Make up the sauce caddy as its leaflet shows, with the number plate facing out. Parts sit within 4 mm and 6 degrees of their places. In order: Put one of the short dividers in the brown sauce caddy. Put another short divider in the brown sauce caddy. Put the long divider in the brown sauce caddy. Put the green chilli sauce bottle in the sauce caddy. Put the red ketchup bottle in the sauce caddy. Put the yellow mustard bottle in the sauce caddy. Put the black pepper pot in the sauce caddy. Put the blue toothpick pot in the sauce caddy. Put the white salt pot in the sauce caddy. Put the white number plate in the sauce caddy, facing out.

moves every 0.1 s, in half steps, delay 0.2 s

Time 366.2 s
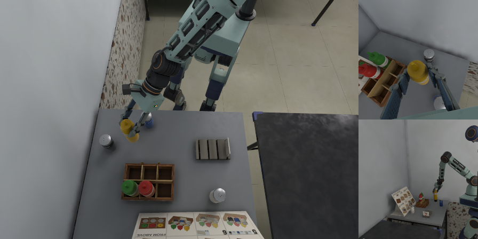C565 R457665319449577460438499578049e546545372

R570480429
R569482426
R564484424498498499500
R560490418
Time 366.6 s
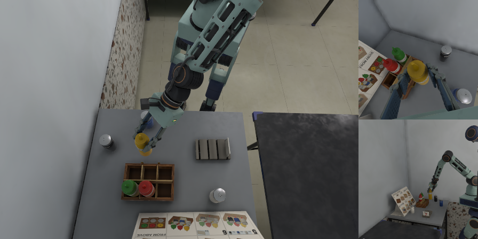C565 R473660304449576459437500578049e552543375

R555496413
R546504414499498502500
R537510416
R523514431
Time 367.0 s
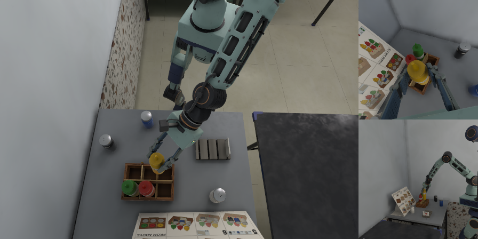C565 R487658284449576459437500578049e553548371

R512514450498500499500
R503508475
hold
hold
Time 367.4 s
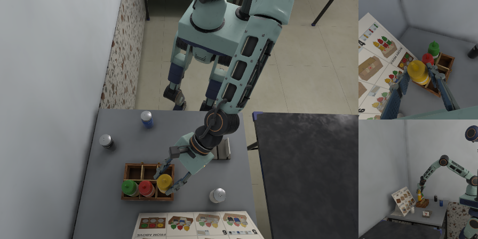C565 R492661270449576459437499578049e551555365

hold
R494502499
R487508499501500498500
R487514499
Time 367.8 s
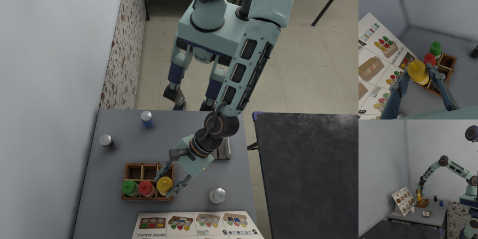C565 R491661270449576459437500577049e551555365

R492516498
R498522499
R500530500
R500536500
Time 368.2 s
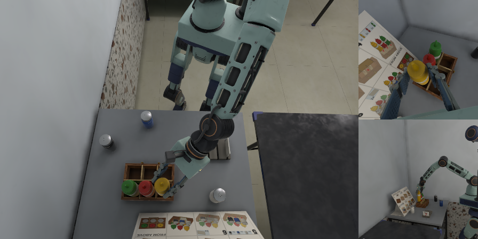C565 R489664270450576459437500577049e549556363

R502540501e516532485
R501542503e516532485
R502540501e513530486
R500538500e509530486
